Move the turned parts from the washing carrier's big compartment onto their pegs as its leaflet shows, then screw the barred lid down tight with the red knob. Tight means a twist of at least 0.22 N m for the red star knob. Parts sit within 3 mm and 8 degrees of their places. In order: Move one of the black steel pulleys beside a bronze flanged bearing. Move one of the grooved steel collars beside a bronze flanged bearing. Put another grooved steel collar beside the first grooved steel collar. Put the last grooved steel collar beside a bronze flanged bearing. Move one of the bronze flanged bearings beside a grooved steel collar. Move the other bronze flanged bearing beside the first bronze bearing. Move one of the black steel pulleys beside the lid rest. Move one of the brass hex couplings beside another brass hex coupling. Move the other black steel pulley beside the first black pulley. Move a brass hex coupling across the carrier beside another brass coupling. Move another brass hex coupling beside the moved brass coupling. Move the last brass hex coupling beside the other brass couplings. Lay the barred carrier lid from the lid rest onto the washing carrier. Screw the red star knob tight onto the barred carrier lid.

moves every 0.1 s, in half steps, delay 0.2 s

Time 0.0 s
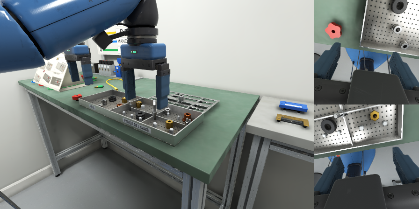C521 R492534339500600500577500436094e439499284 L428534397500600500577500437094e364497355

hold
B503500500
B510500500
B518500500
B523500500
B523500500
B518500500
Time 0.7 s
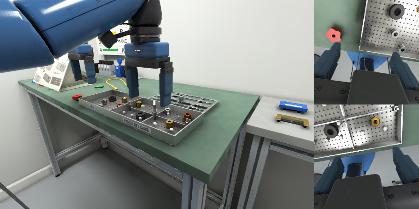C521 R496534344500600500577500436094e443499290 L432534402500600500577500437094e368497360

hold
hold
hold
hold
hold
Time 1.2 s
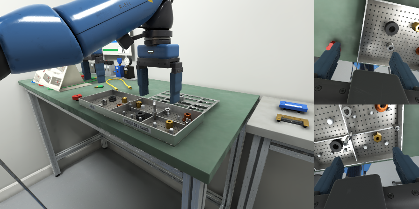C521 R499534348500600500577500436094e446499293 L435534406500600500577500437094e371497364

hold
hold
hold
hold
hold
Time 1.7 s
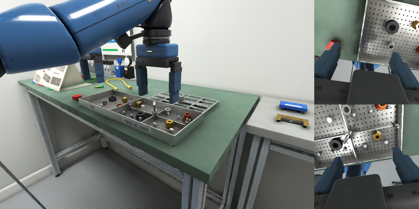C521 R500534348500600500577500436094e446499293 L435534407500600499577500437094e371497364

R488498507500500500460 L484494500
R479500525500500500460 L471494505
R462502546500500500460 L444496514
R445504560 L414498518
R446512557500500500460 L391498521
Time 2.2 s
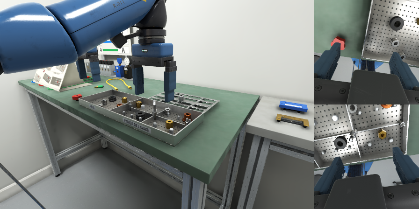C521 R495534353500600500577500436083e445499294 L428533407500600500577500437094e366498362

R456524544 L380500520
R475538523 L377500520
R492546506 L380500520
R502542499 L390500520
R502530499 L404504518
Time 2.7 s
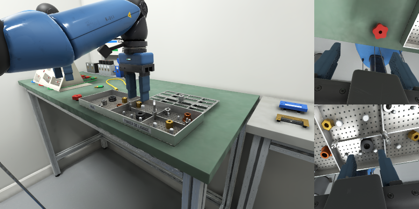C521 R485542363500600499577499436043e444498296 L396533413501600499577499437094e353499351

R500516500 L433510513
R500504500 L461512509
L483508504
L496502501501500502500
hold
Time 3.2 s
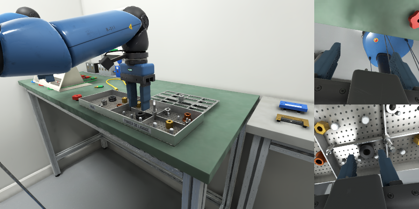C521 R485546363500600500577500436043e444499295 L380535416500600499577499437094e351499345

hold
hold
hold
L501500502
hold
hold
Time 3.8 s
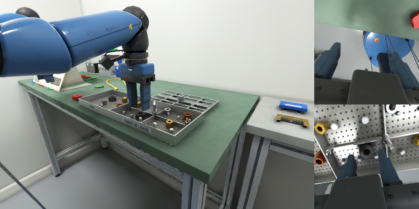C521 R485546363500600500577500436043e444499295 L380535416500600500577500436094e351499345

L500498500
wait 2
R501504502500498500500
R504508505
R503512503
R500516500
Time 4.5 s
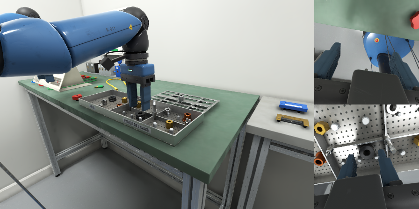C521 R486547363500600500578500437043e444498295 L380535416500600500577500437094e351499346

R500522500
R500526500
R500522500
R500516500
hold
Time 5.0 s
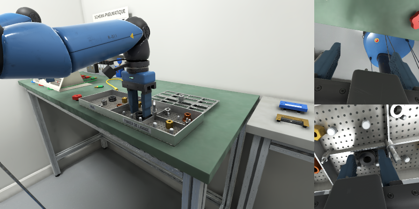C521 R486553363500600500578500437043e444499295 L380535416500600500577500437094e351499346

hold
R499500498500500500460
R499500498500500500460
R500500500500500500460
hold
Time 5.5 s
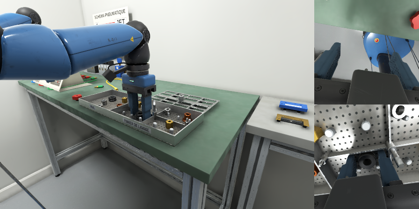C521 R486554363500600500578500437043e444499295 L380535416500600500577500436094e351499346

hold
R500498500500500500467
hold
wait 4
R500488500
R500476500
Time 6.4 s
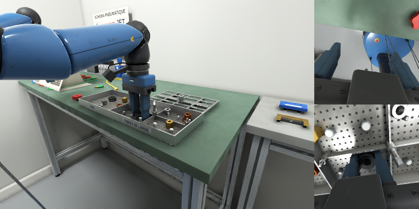C521 R486554363500600500578500437031e444499295 L380535416500600500577500436094e351499346

R500462500
R497452503
R481454518500494500500
R462464539500490500500
R440478559500484500500
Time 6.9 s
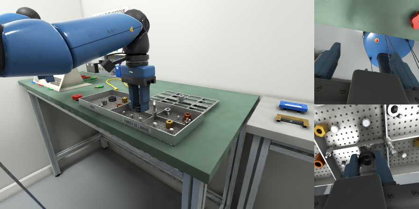C521 R485545364500600500578500437031e444498296 L381535416500600500577500436094e351499346

R424492574500480503500
R417498582500478503500
R420502580501478502500
R436514564501482502500
R456526544501488502500
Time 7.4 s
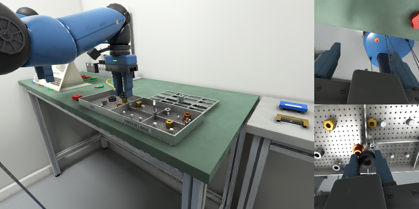C521 R467542382500600499588500452031e444496308 L380535416500600500577500437094e351499346

R476530522
R492528506502498499500
R500522500
R502518499
R502518499
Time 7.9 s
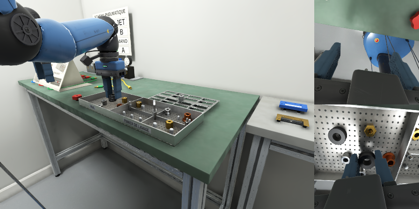C521 R458548390500600500591500459031e443495312 L381535416500600500577500436094e351499346

R499522498
R500518500
R500512500
hold
hold
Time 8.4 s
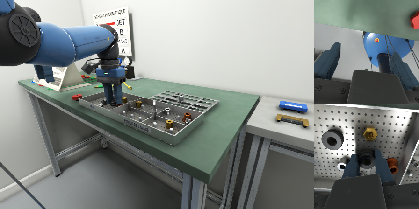C521 R458554390500600500591500459031e443495312 L380535416500600500577500437094e351499346

hold
R500500500500500500510
R500500500500500500508
hold
hold
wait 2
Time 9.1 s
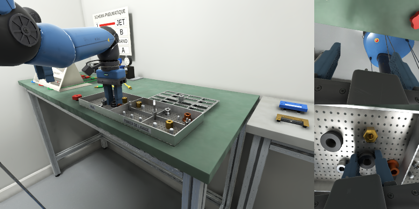C521 R458554390500600500591500459041e443495312 L380535416500600500577500436094e351499346

hold
hold
R500490500
R499478498
R499466498
R497460500500500500492
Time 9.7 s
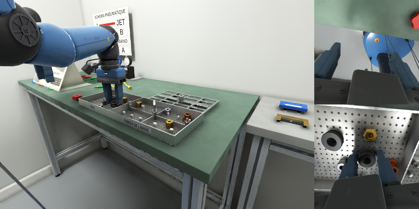C521 R458552390500600500591500459039e443495312 L381535416500600500577500436094e351499346

R484462505
R468472511
R454488514
R449502516
R462512510
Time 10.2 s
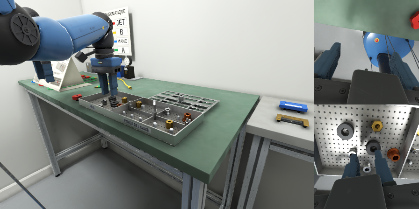C521 R452544392500600500591500459031e441495313 L381535416500600500577500437094e351499346

R481514505
R494510502
hold
L500500500
hold
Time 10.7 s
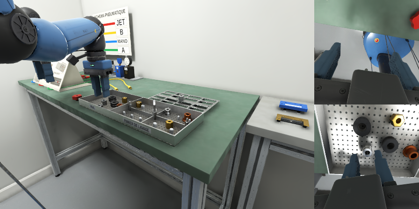C521 R447546394500600500591500459031e440494314 L381535416500600500577500436094e351499346

hold
hold
R502510499
R502522499
R502528499
R500526500
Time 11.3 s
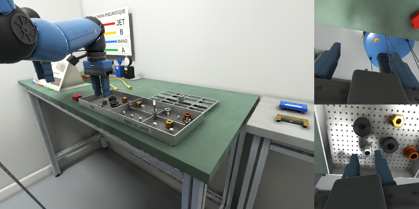C521 R447548394500600500591500459031e440494314 L380535416500600500577500437094e351499346

R500522500
R500516500
hold
hold
R499500498498500501469
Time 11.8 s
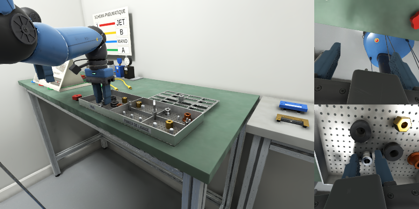C521 R447554394500600500591500459031e440494314 L380535416500600500577500436094e351499346

R499500498
hold
hold
hold
hold
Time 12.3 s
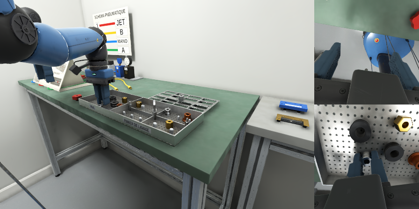C521 R447554394500600499591500459018e440494314 L380535416500600500577500437094e351499346

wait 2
R500488500
R500474500
R500460500
R503454497
R519456482
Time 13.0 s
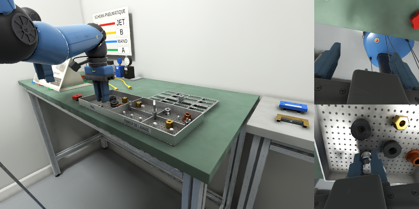C521 R447549394500600499591500459018e440494314 L380535416500600500577500437094e351499346

R538464461500500500500
R559480439
R576494423
R584500416
R584500416
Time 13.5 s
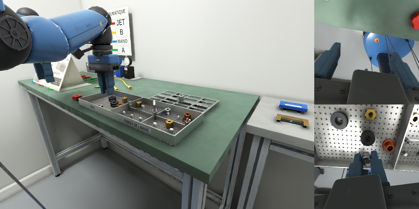C521 R459541381499600500591501459018e442497305 L380535416500600500577500436094e351499346

R576506423
R564512436
R543520460
R522524480
R508516491
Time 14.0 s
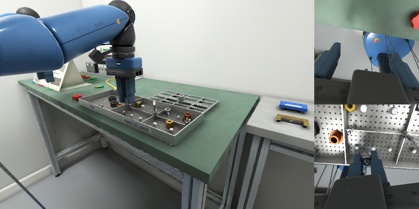C521 R478544363499600500591501459018e442499293 L380535416500600500577500437094e351499346

R502506499
hold
hold
R499510498
R497522497
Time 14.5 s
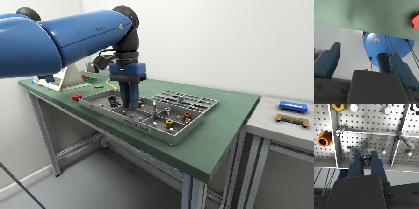C521 R479546362500600500591500459018e442499293 L380535416500600500577500436094e351499346

R497526497
R499524498
R500520500
R500514500
R499510498
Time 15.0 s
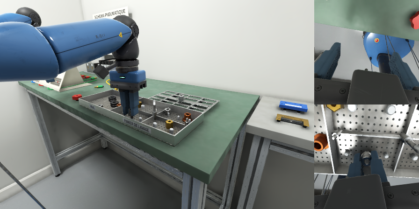C521 R479552362500600500591500459018e441499291 L380535416500600500577500437094e351499346

R499506498
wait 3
R499500498500500500510
R499500498500500500509
hold
hold
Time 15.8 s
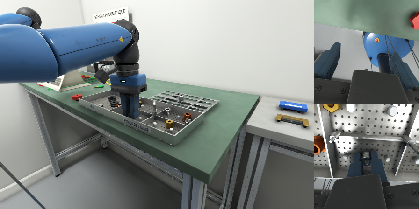C521 R479554362500600500591500459018e441499291 L380535416500600500577500437094e351499346

hold
hold
hold
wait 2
R500490500
R500478500
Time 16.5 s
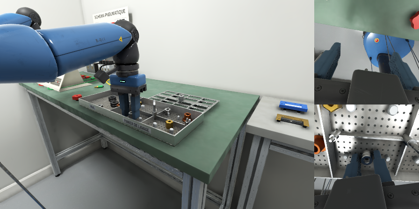C521 R478554362500600500591500459027e441499291 L380535416500600500577500437094e351499346

R500468500
R497460503500500500503
R477460516500504500500
R453466531500508500500
R424480549500512500500
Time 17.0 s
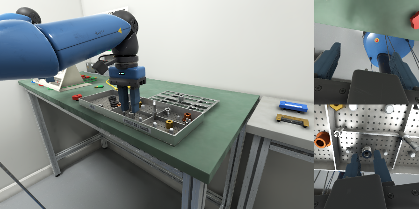C521 R478546362500600500591500458027e441499292 L380535416500600500577500436094e351499346

R401492562500516500500
R398502565500516503500
R409510559500514503500
R437516540501510502500
R468520521501506502500
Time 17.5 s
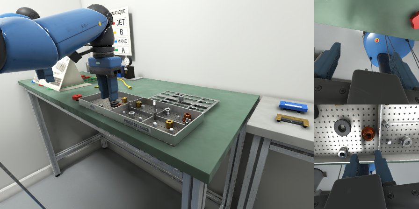C521 R455543377500600500585500447030e440498301 L380535416500600500577500437094e351499346

R488516507
hold
hold
hold
R500510500
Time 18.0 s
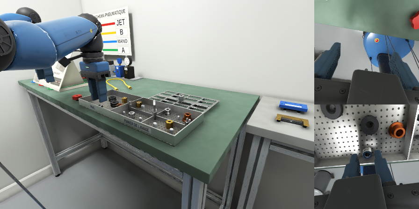C521 R448546381499600500583500444030e439498303 L380535416500600500577500436094e351499346

R500520500
R500526500
R500528500
R499522498
R499514498
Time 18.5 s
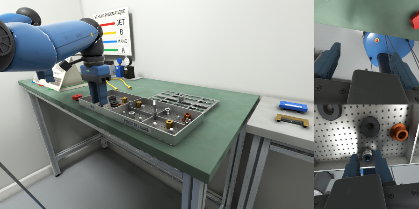C521 R448551381499600500583501444030e439498302 L380535416500600500577500437094e351499346

R500508500
hold
hold
R500498500499500498470
hold
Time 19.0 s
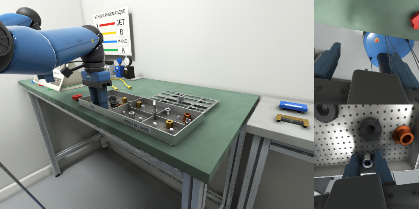C521 R448554381499600500583501444030e439498302 L380535416500600500577500437094e351499346

hold
hold
hold
hold
hold
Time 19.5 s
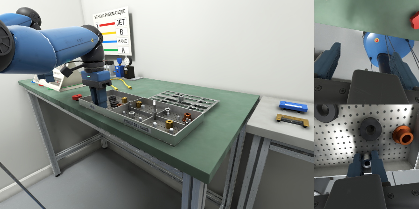C521 R448554381500600499583500444019e439498302 L380535416500600500577500436094e351499346

hold
R500490500
R500476500
R500460500
R505452496500498500500
R523456484500482500500
